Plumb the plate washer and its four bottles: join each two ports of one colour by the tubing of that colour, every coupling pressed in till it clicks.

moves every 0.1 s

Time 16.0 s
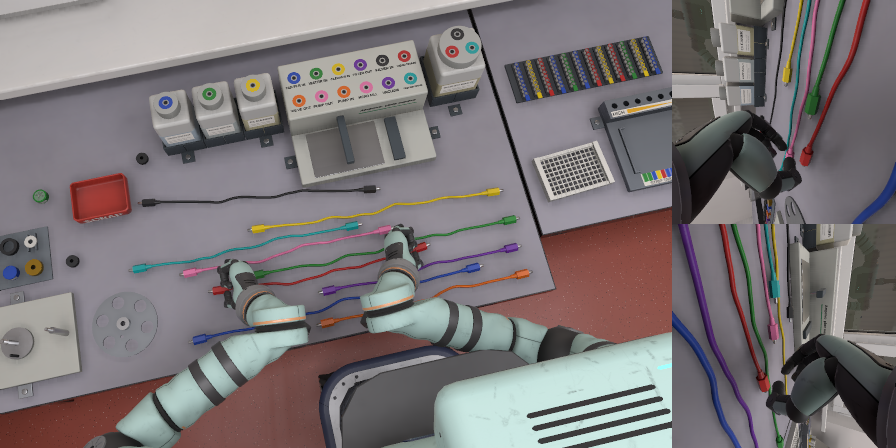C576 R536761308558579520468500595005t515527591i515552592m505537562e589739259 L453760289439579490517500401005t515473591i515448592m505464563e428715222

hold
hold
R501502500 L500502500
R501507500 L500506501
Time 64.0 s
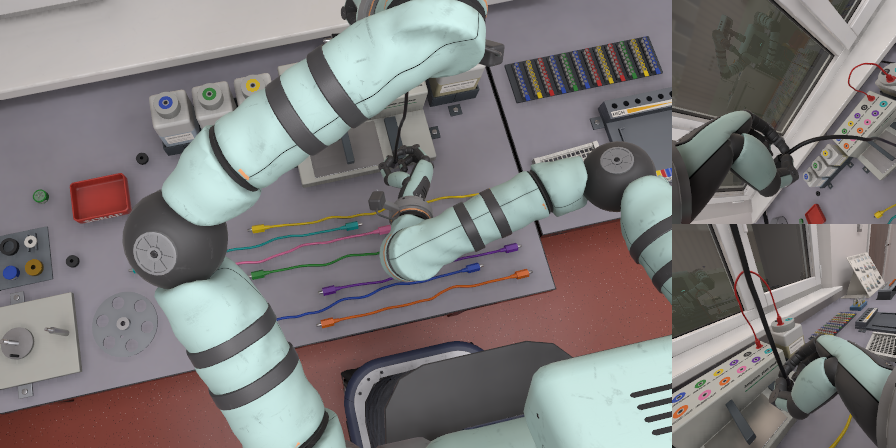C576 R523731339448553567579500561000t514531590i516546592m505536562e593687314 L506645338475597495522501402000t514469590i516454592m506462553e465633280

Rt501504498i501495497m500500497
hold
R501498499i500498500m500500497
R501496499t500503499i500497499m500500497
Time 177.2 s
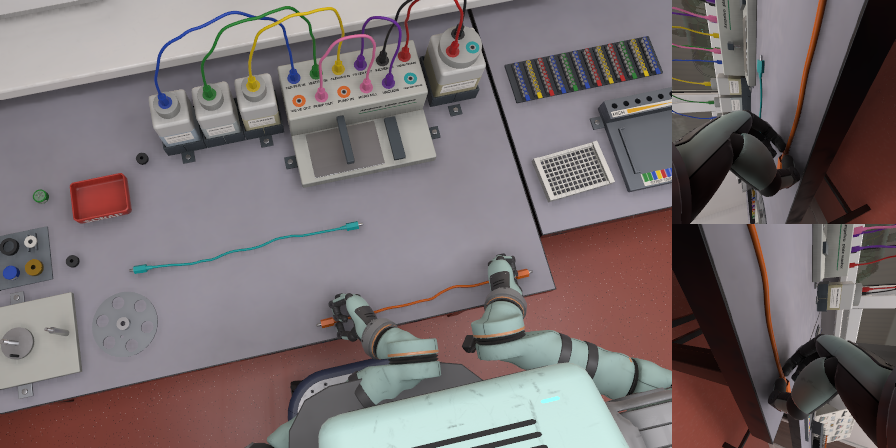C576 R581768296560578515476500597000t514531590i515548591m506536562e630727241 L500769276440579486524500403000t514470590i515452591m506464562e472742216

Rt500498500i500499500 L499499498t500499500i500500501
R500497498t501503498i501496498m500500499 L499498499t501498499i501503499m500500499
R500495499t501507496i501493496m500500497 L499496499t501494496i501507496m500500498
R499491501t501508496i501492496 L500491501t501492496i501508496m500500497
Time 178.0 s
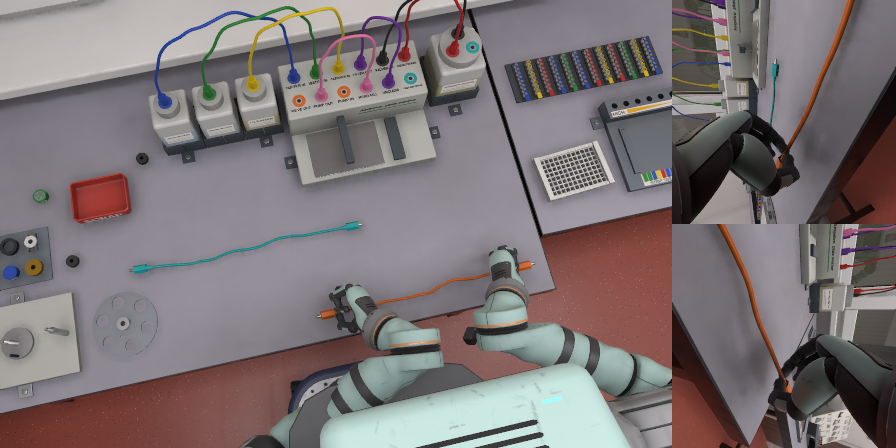C576 R580762299560579515476500597000t515530590i516546591m506537558e628728242 L500762279440579485524500403000t515469590i516454591m506464558e474741220

R496486506 L499487507e502498510
R497492502 L500493502
Rm500501498 L500497500m500500498
hold
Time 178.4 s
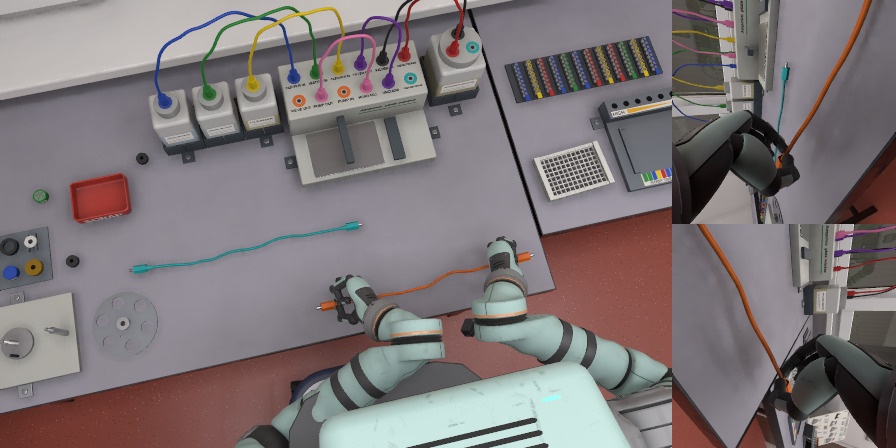C576 R579757302560578515476500597000t515530590i516546591m506537555e626729243 L500758282440579485524500403000t515469590i516454591m506464556e475741223

hold
Lm500499499
hold
R500498499
L499499500
hold
L499499499
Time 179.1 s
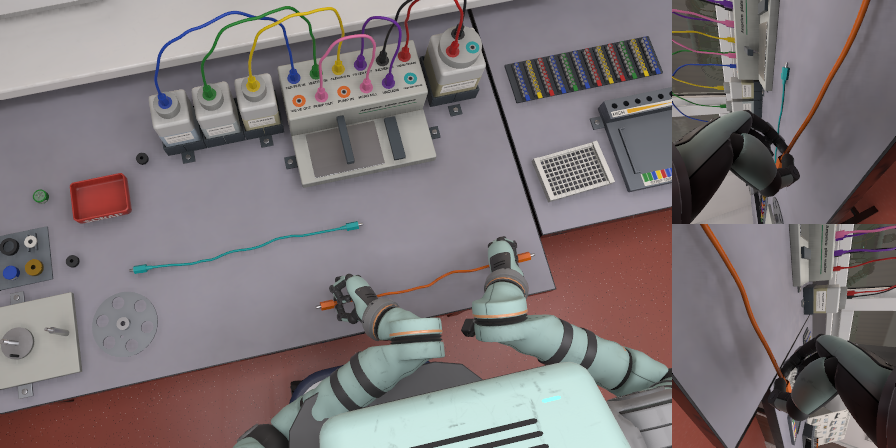C576 R579757302560578515476500597000t515530590i516546591m506538554e626729243 L500758282440579485524500403000t515469590i516454591m506463554e474741223

hold
hold
R497496504501500504500 L497496503503500497500
R494492510501500509500 L494492509505500492500
R490487517501499516500e508492514 L489488517509500486500e480500507
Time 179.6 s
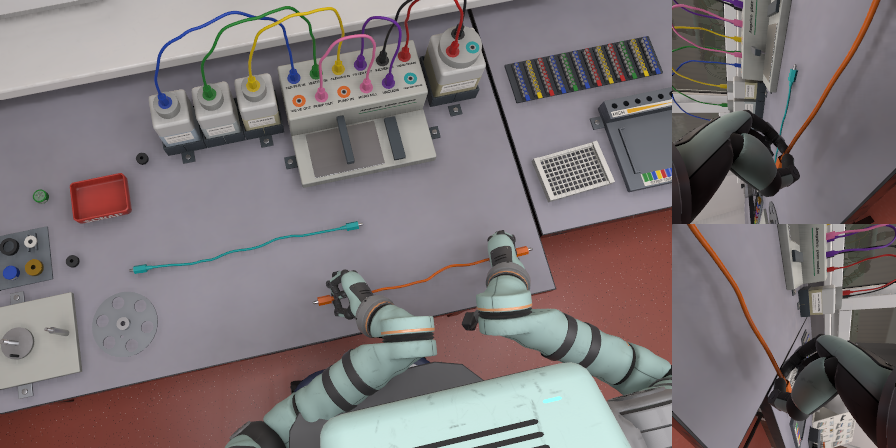C576 R577756305552584516476497597000t515530590i516546591m506538554e626729245 L499756285447584490524503403000t515469590i516454591m506463554e472741224

R486483523502499522500e512487518 L485484524513500482500
R485481528504500525500e512486518 L483481528515500479500
R484480529504501527500t501505498i501495498m500500499e511487515 L483480529517499478500
R483479529505502527500t501506497i501495497 L483480529518497478500
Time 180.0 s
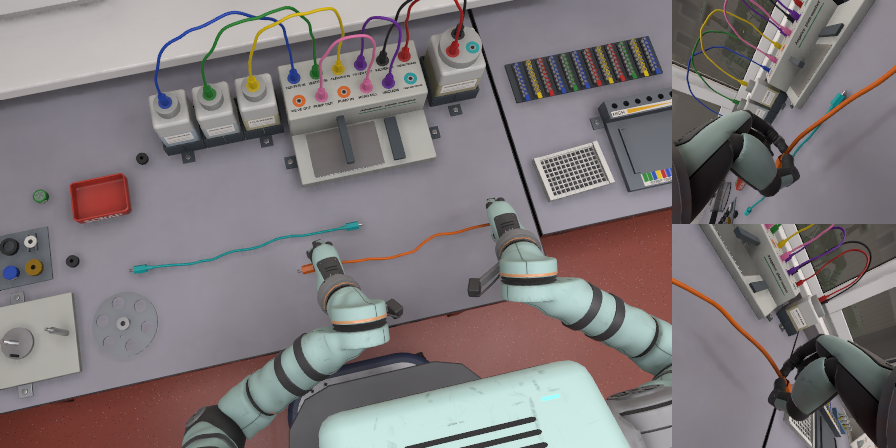C576 R570749316522596519479486597000t515531590i516546591m506538554e631723252 L493750297472596508527516405000t515469590i516454591m506463554e456739230

R484480528505503527500t501507497i501494497 L483480528518496478500
R483481528505504527500t501508496i501493496 L485480528518494479500
R481481527506506527500t501509496i501492496 L487481529518493479500t501495498i501505498m500500499
R479481525505507526500i501492495e487509505 L490482530517492479500t501494497i501506497e479490507
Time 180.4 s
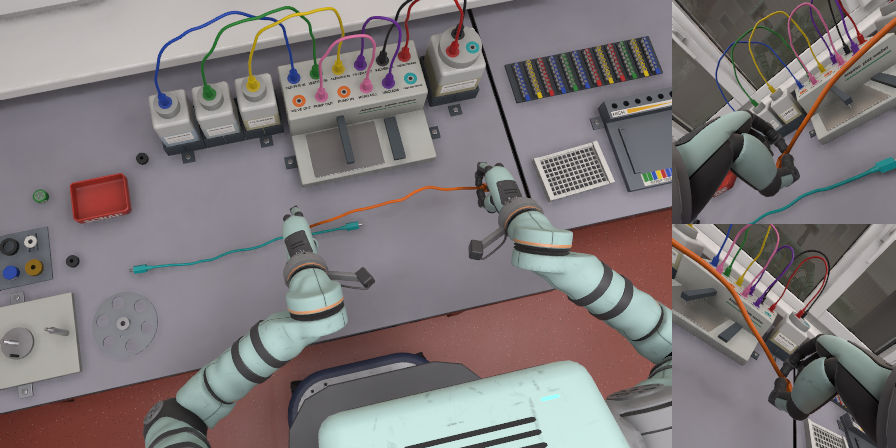C576 R560740330480594526496473596000t515531590i516546591m506538553e630723255 L487741313505593537545531416000t515469590i516454591m506463554e442735233

R476482524504508526500e481513506 L493482530517491479500t501493497e488493508
R473483523504509526500t501509495e473518505 L495483531516489479500t501492496i501507496e498497507
R473485522503510525500e467520503 L496485531515488479500t501491495i501508495e505499507
R472489522502511525500e461520502 L498488531514487479500t501491495i501509495e512501507
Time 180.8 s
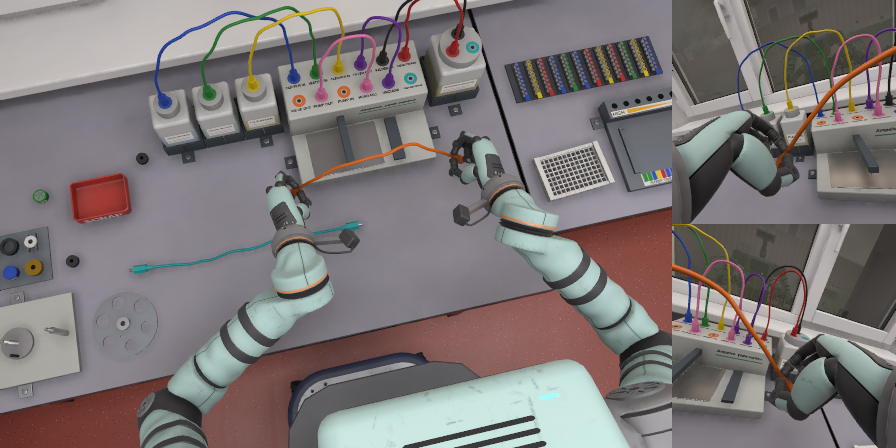C576 R547733341450579534521473594000t515531590i516546591m506538553e619730257 L486734328524577559568530434000t515469590i516454591m506463553e440733236

R471493521501512525500e457520501 L499492531513486479500e518503508
R471496521500513524500e453518500 L499497531512485479500e522503510
R470499521499514523500e448515500 L499499532511483479500e527502512
R468500522499516521500e449509505 L500499533510482480500e534499517
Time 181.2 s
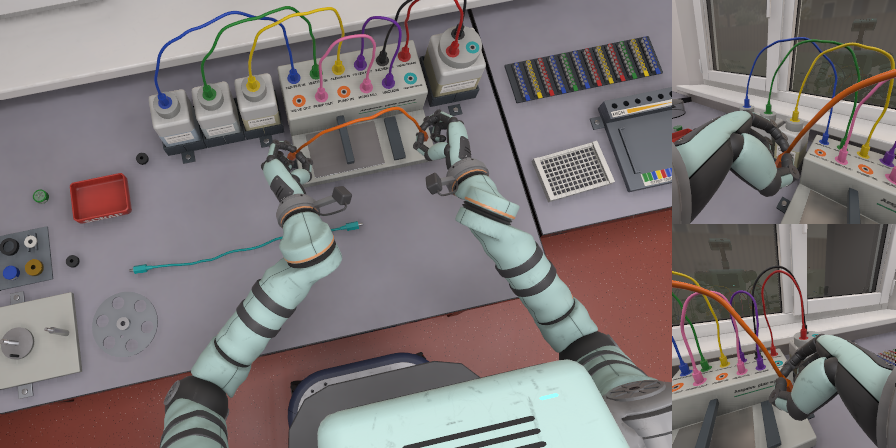C576 R534732351432558545547486587000t515531590i516546591m506538553e599737258 L485732343529556578589515457000t515469590i518455591m506463553e450734241

R466500523498517520500e456502514 L501500535508481482500e537496522
R467501524498515516500e463496521 L500502538506482485500e536490527
R470503524498513512500e469492523 L499504538504484489500e531484530
R478504518498509507500e481491521 L500505535502490493500e521481529
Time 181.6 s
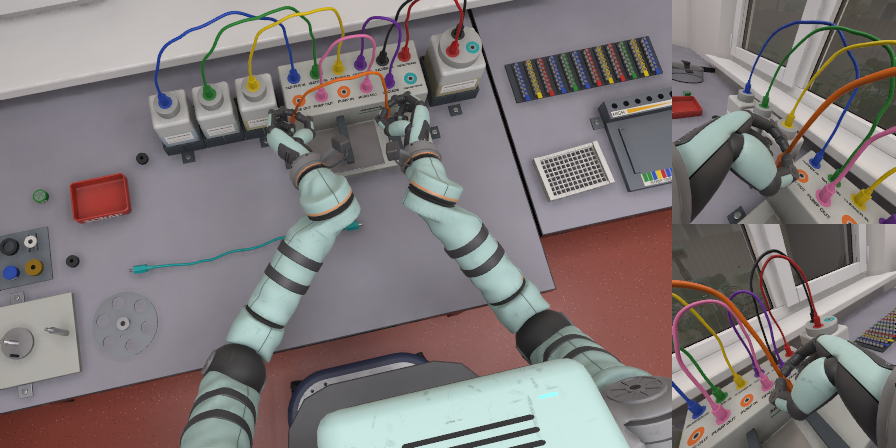C576 R520732363431544558565502576000t515531590i516546591m506538553e582736265 L484733361519544588598498480000t515469590i518455591m506463553e464730252

R487503511499505503500e493492518 L501506531501495497500e513480527
R495501505t501508496i501493496e501494513 L502505525
Rt501505498i501496498e504496508 L504503519499499500500
R500498499t501504498 L504502512
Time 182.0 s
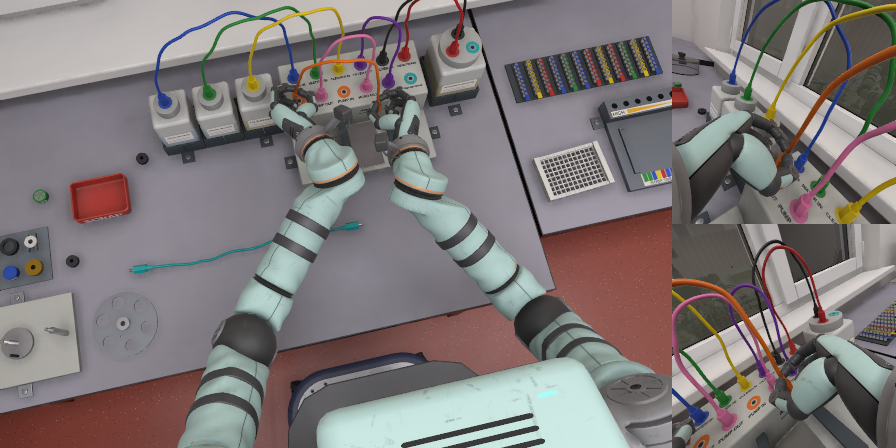C576 R518733365433544559567504574000t514531590i516546591m506538553e581734270 L485735372517543589599496483000t515469590i518455591m506463553e468722262

L502502506
Lt501492496i499507496
L500498500t501495498i499504498m500499499
L500498499t501496498i499503498m500499500
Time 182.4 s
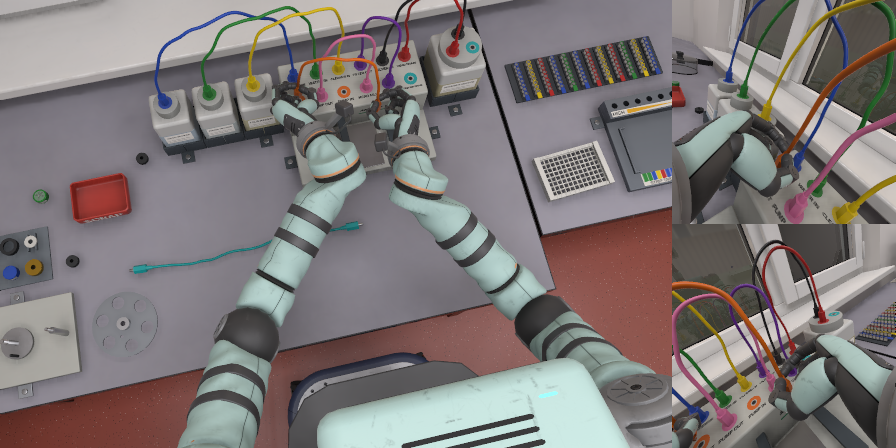C576 R518733365433544559567503574000t515531590i516546591m506538553e582734271 L485736373516544588599496483000t514469590i517455592m506462553e469720264

Li500504498
Lm500500501
hold
hold
L500497498
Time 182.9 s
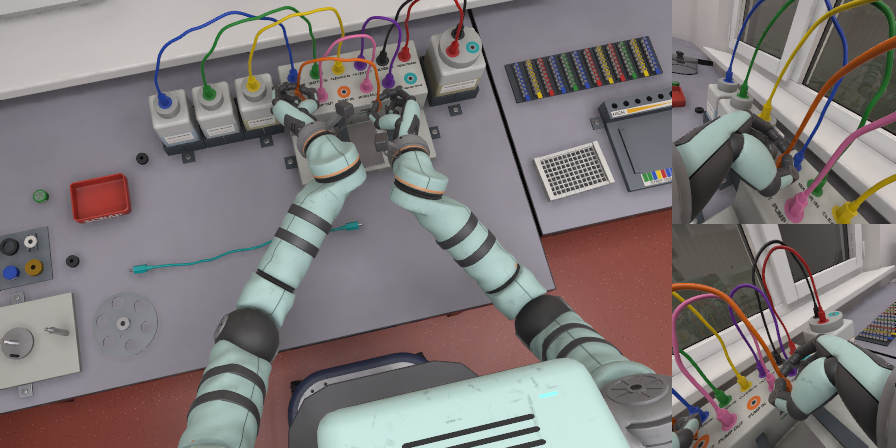C576 R518733365433544559567503574000t515531590i516546591m506538553e582734271 L485736373516544588599497483000t514469590i516454592m506462553e469720264

hold
L500498499
hold
hold
L500502498
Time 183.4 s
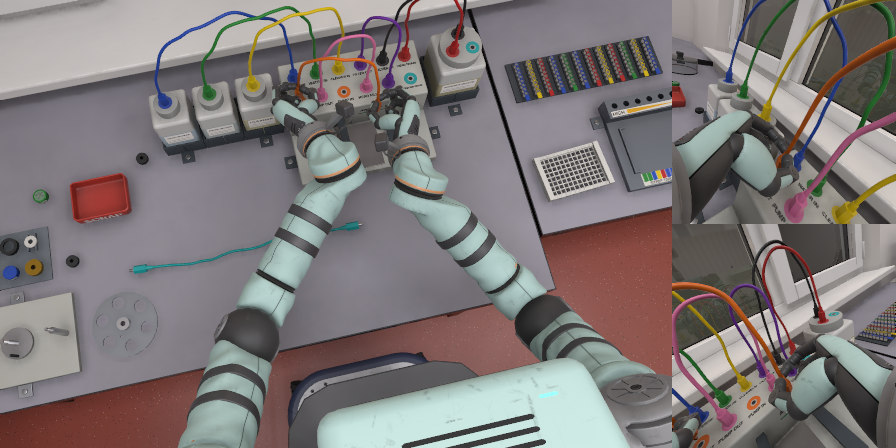C576 R518733365433544559567503574000t515531590i516546591m506538553e582734271 L485736373516544588599497483000t514469590i516454592m506462553e469720264

L499505497
L499506498
L499506499
L499505499
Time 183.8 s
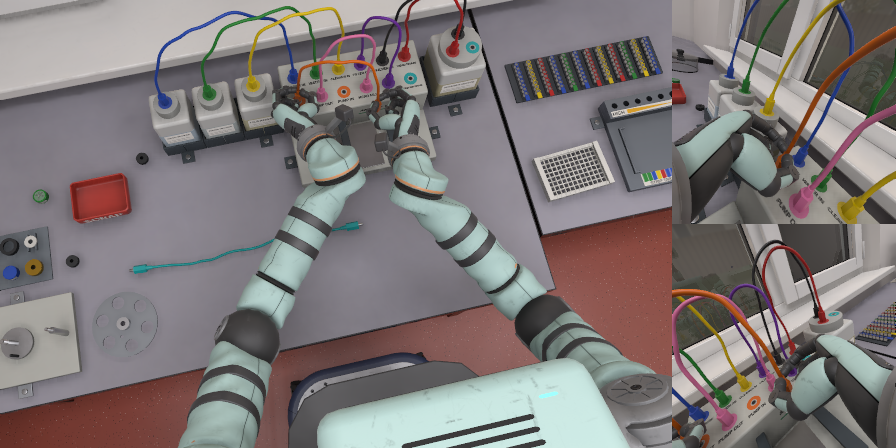C576 R518733365433544559567503574000t515531590i516546591m506538553e582734271 L485739373516544589599497483000t514469590i516454592m506462553e470721264

L499504500t501495498
L499506500t501494498i501506497
L499507500t500493497
L499506500t500492497i501507496m500500499
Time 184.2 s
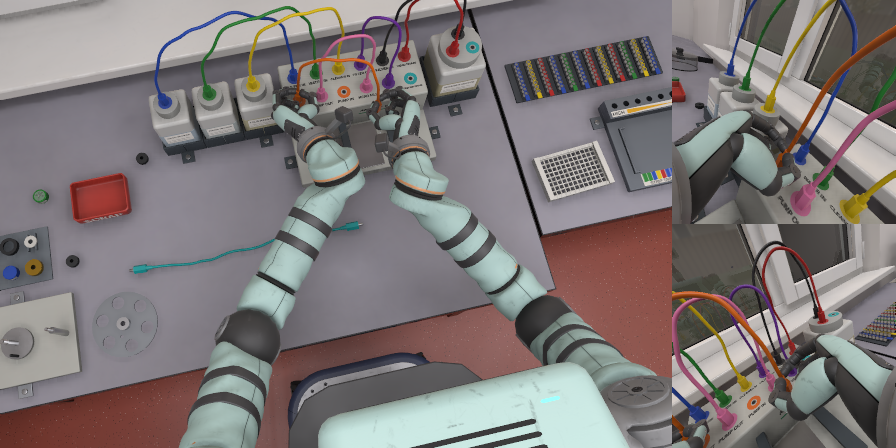C576 R518733365432544559567503574000t515531590i516546591m506538553e582734271 L485740373516543589599497483000t516469590i517454592m506462553e470720264

Lt500491496i501508495
Li501509495
Lt499491496
hold
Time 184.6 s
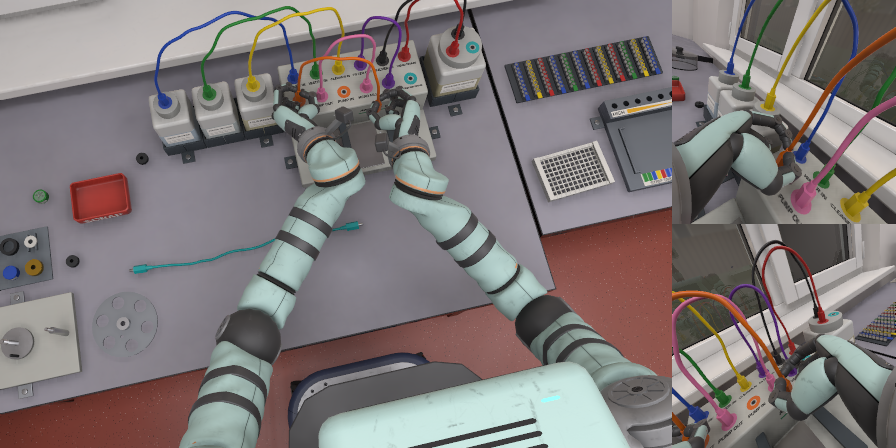C576 R518733365432544559567503574000t515531590i516546591m506538553e581734271 L485741373517543589599497483000t517469590i522455591m506462553e470720264

Li495507496
L498503499
L498506499
L498511498i501509495
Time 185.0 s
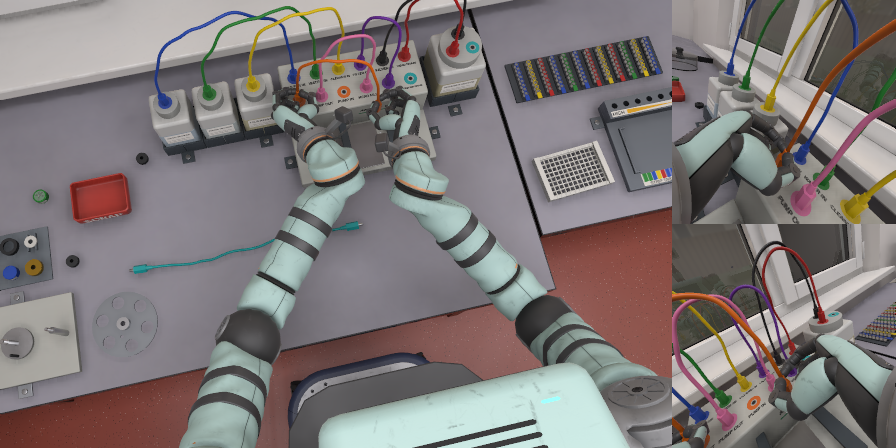C576 R518733365432544559567503574000t515531590i516546591m506538553e581734271 L485741373516543589599497483000t516468590i516454591m506462553e470720264

L499515498
L500515499
L500516498
L499514498
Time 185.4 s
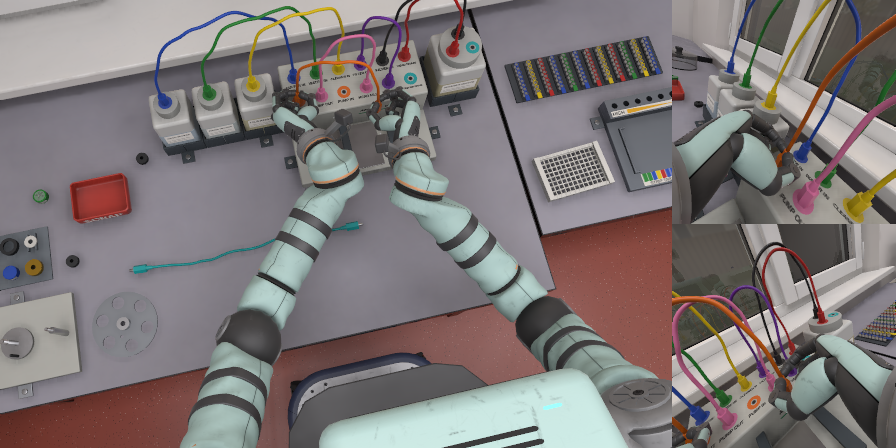C576 R518733364432544559567503574000t515531590i516546591m506538553e581734271 L485742373516542589599498483000t516468589i516454591m506462553e470720264

L499507498
L499500498
L499499498
hold
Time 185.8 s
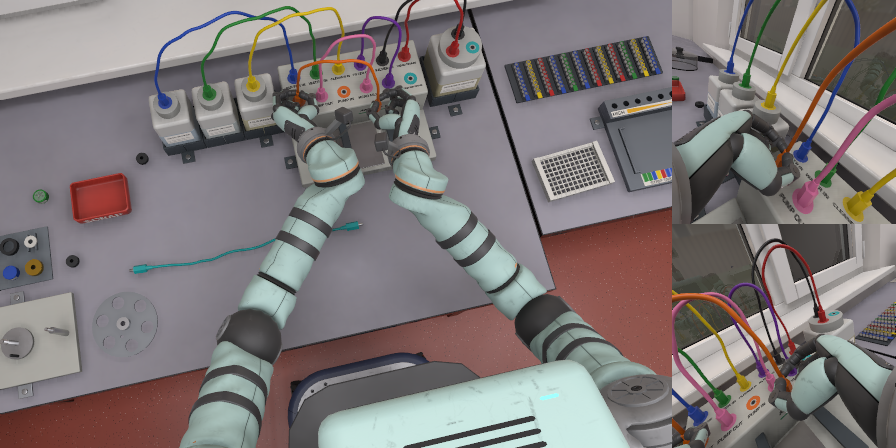C576 R518734365433544559567504574000t515531590i516546591m506538553e581734271 L485742373516544588599497483000t516468590i516454591m506462553e470721264

hold
hold
hold
Lt500494497i501506496m500501502
L499499498t500500499i500499499m500502506
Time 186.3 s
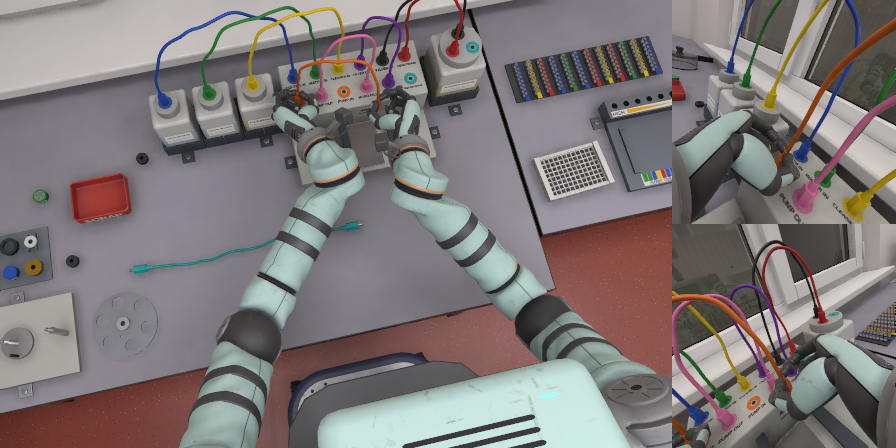C576 R518733365433544559567503574000t515531590i516546591m506538553e582734271 L485742373516544588599497483000t515468590i516454592m506462553e470721263

Lt499504501i499495500m499501506
Lt499505501i499494500m499501507
Li499494500m500500505
hold
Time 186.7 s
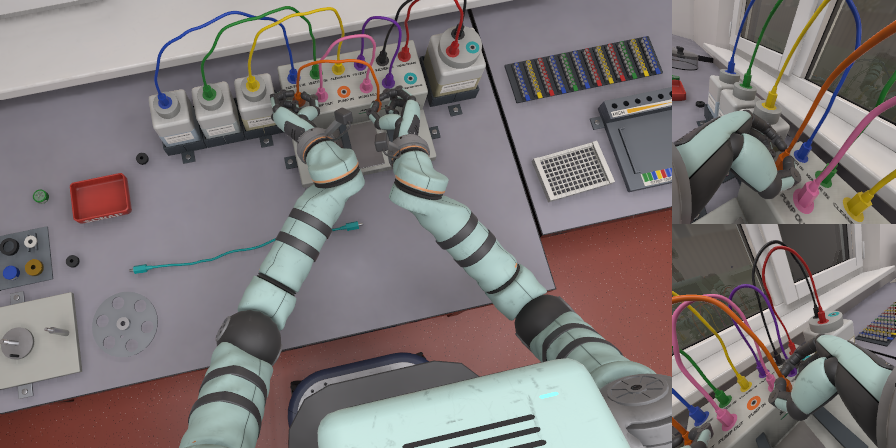C576 R518733365433544559567503574000t515531590i516546591m506538553e582734271 L485742373516544588599497483004t515473591i515449591m505464561e470721263

hold
hold
L498498498
L498497496
L497495491i500500501
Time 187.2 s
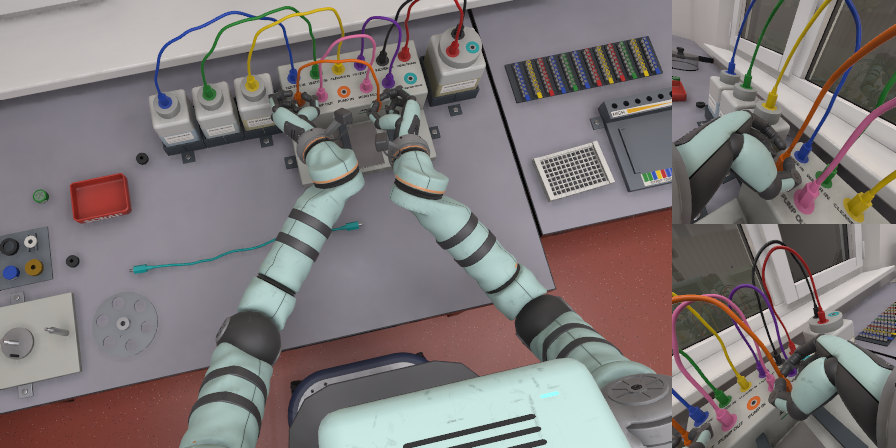C576 R518733365432544559567503574000t515531590i516546591m506538553e582734271 L485741372516544588599497483006t514474591i515447591m506464562e470721263

L496492485m499499501e491509490
L493488475t500499500i500501500e487515482
L489485466e486520474
L484485461
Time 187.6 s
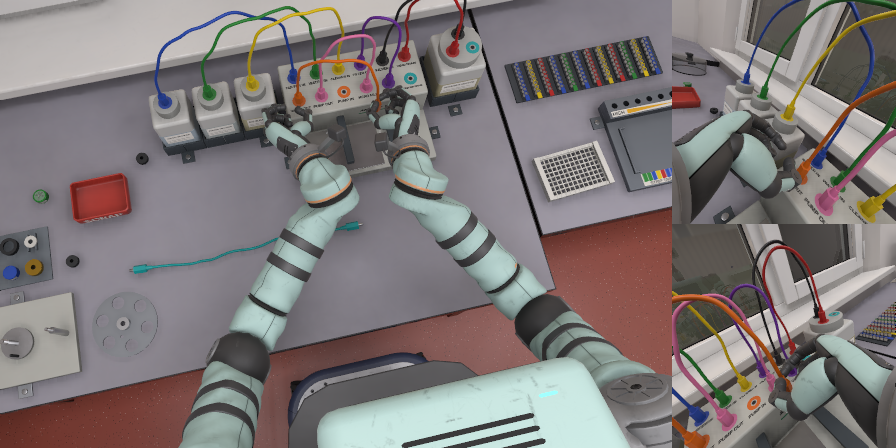C576 R518733365432544559567503574000t515531590i516546591m506538553e582734271 L482737362517544588599496483005t514473591i515447592m505463563e465728254

L480488460i500501500
L483491468
L487495479
L493497490
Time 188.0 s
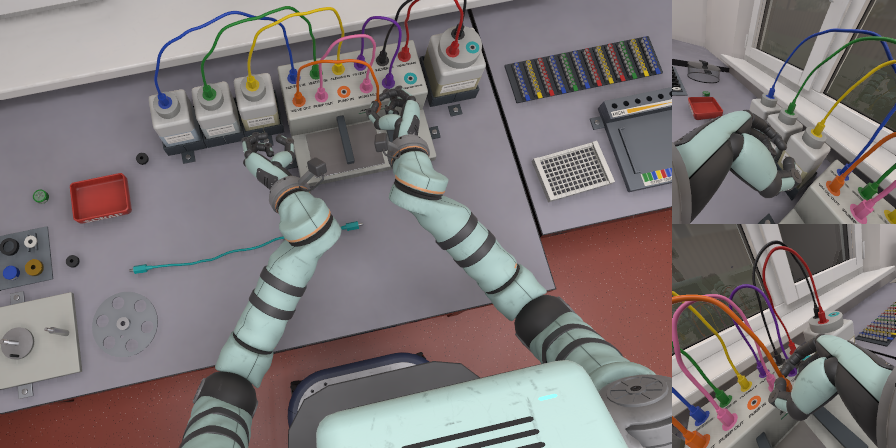C576 R518733365432544559567503574000t515531590i516546591m506538553e582734271 L475733349517544588598496483005t514473591i515447592m505463563e460735242

L498498497
hold
hold
hold
R502498499 B500502500
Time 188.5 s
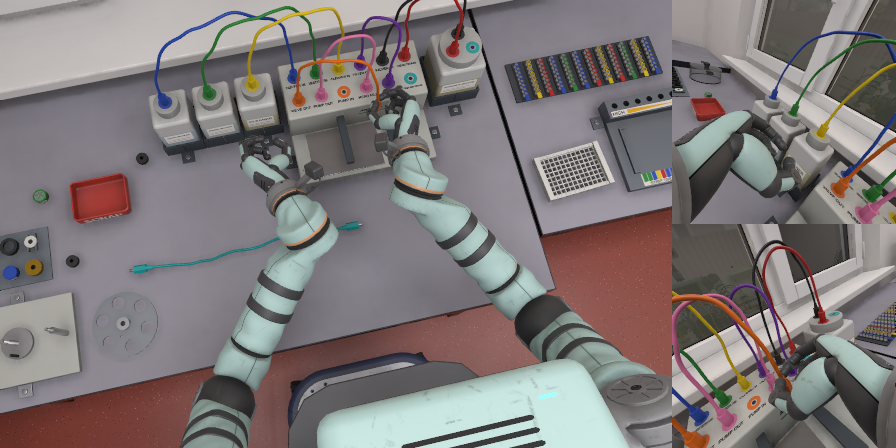C576 R518733365432544559567503574000t515531590i516546591m506538553e582734271 L474733348516544588599497483005t514473591i515447592m505463563e460735241

R506498500 B500505500
R508499501 B500508500
R509498501 B500511500
R511498501 B500513500
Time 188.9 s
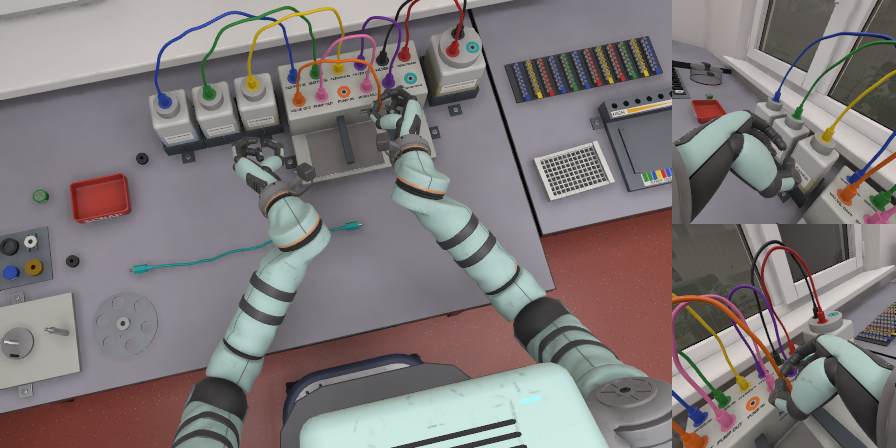C576 R518733365432544559567504574000t515531590i516546591m506538553e581734270 L470733347516544588599497483005t514473591i515447592m505463563e456735240

R511498501e511499502 B500513500
R511498501e510498503 B500512500
R510499501e507499501 B500510500
R507499500e504499501 B500506500
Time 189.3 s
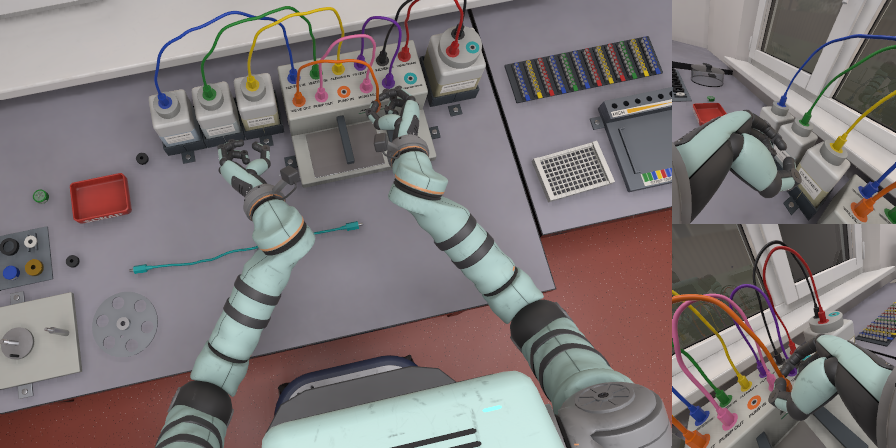C576 R517733365433544559567503574000t515531590i516546591m506538553e580734269 L465733346517544588599496483005t514473591i515447592m505463563e451735239

B500503500
hold
hold
hold
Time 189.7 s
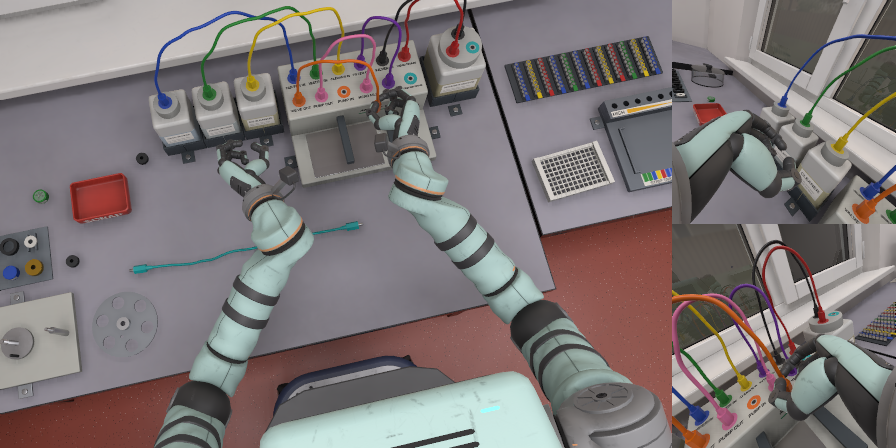C576 R518733365433544559567503574000t515531590i516546591m506538553e580734269 L465733346516544588599497483005t514473591i515447592m505463563e451735239

hold
R497498499500504500500
R493498500500508500500
R488499501500514500500
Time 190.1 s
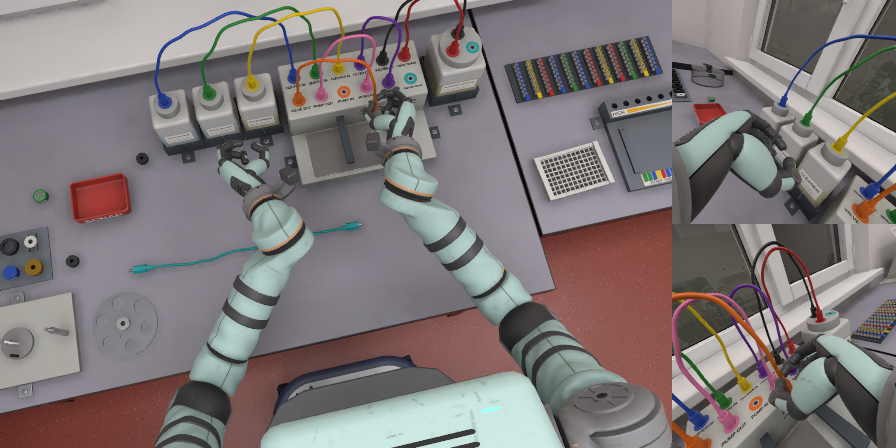C576 R516733365438544565573504568000t515531590i516546591m506538553e575734268 L465733346516544588599497483005t514473591i515447592m505463563e451735239

R484499502500519500500
R481499504500521500500t501505498e453491505
R480500507500520499500t501506497i501494497e460484515
R483500512501515499500t501507497e471480522
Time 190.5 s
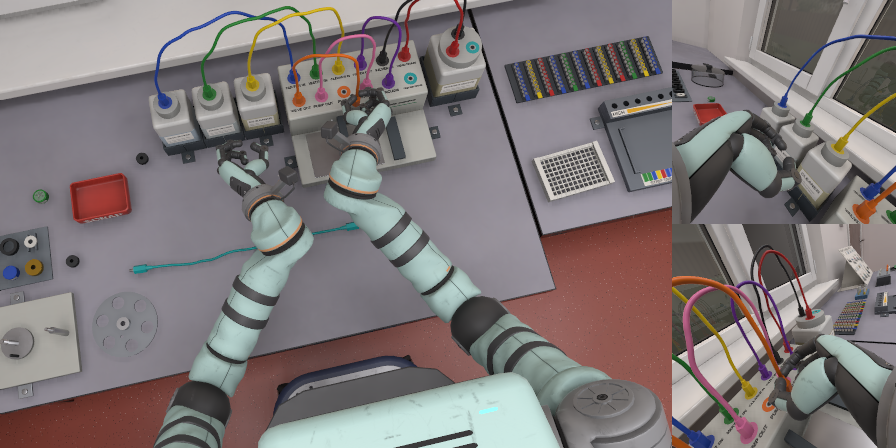C576 R508734369459544580590503544000t515531590i516546591m506538553e556731270 L465733346516544588599496483005t514473591i515447592m505463563e451735239

R486501517501509500500t501508496i501493496e481479525
R490502517500505500500t501507497e490481524
R494502515t501508496e494485519
R497501510t501509496i501492496e496489512
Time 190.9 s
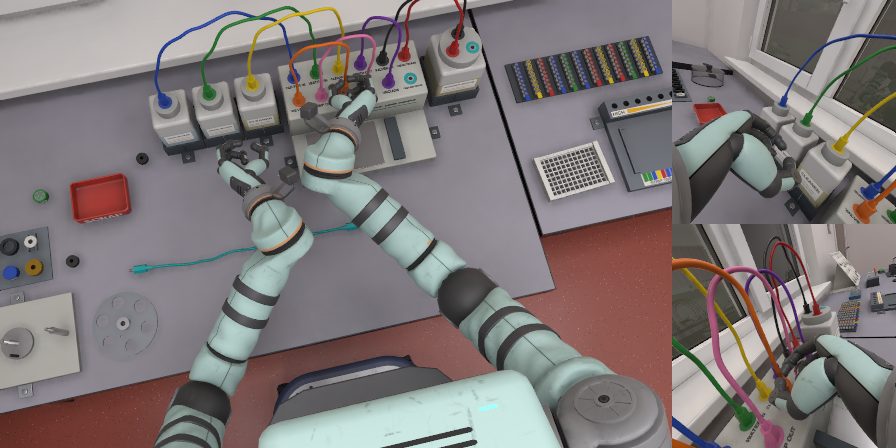C576 R504736376465544583593503538000t515531590i517546591m506538553e550723279 L465734346516544588599497483005t514473591i515447592m505463563e451736239

R498500505t501508496e497493506
Rt500505498i499495498
Rt500504498i497496498
hold
